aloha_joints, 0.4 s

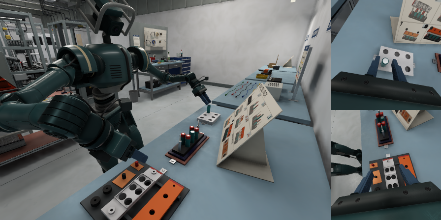R joints 47 66 -34 79 -70 92 -74, 476 -381 159, 10 64 -76, 99 -16 0, 72. L joints 16 58 -18 112 46 -60 -158, 527 336 90, 69 -12 -71, -16 -99 0, 34. Torso joints 425. Base. Camera 714 -645 428, -42 82 -38, 89 46 1
[0.278, 1.006, -0.309, 1.961, 0.796, -1.047, -2.758, 0.31, 0.814, 1.155, -0.586, 1.377, -1.218, 1.601, -1.285, 0.65, 0.425, 0.000, 0.000, 0.000]

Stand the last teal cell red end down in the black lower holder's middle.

[0.274, 1.003, -0.312, 1.956, 0.790, -1.042, -2.758, 0.31, 0.814, 1.155, -0.586, 1.377, -1.219, 1.601, -1.285, 0.65, 0.425, 0.000, 0.000, 0.000]
